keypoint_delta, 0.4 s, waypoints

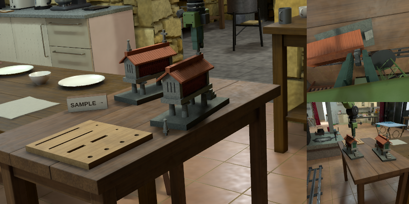R 133 346 1821, 0 100 0, 55 1 83, 23. Base. Camera 548, -2 28 96, 100 8 0

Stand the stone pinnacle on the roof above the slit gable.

R500478500496500493505500506 B500500500
